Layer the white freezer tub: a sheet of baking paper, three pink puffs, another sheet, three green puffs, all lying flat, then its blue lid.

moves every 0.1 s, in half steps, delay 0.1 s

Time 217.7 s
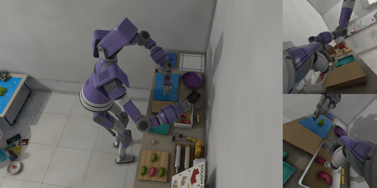C551 R550883515501600500522500597031t515524624i524570625m506570625r490541566e479845462 L523876550490577436494563577004t515467624i515439626m506456575r490460566e485814639

R444498396502546500500
R440502387500548500500e388486428
R444502390500548500500e392484445
R444504390500548502500e393482458
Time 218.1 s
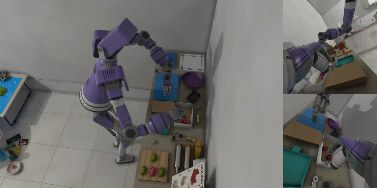C551 R538882492501600500554499584031t515524624i524570625m506570625r490541566e455842447 L523876550490577436494563577004t515467624i515439626m506456575r490460566e485814639

R442504390500548502500e393486473
R442502388500548500500e396490488
R442504388500548500500e403498504
R442504388498548501500e412502514
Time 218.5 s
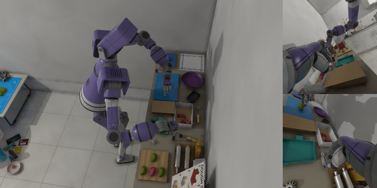C551 R526882468501600501581499559032t515524624i524570625m506570625r490541566e432840443 L523876550490577436494563577004t515467624i515439626m506456575r490460566e485814639

R444504390498548501500
R442504388500548502500
R440504387500548502500
R442504390500548502500
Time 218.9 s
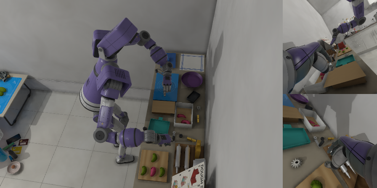C551 R513882443500600501597499526032t515524624i524570625m506570625r490541566e417840448 L523876550490577436494563577004t515467624i515439626m506456575r490460566e485814639

R443506392500548502500
R445506394498546501500
R453514411498540500500
R469524441500528500500
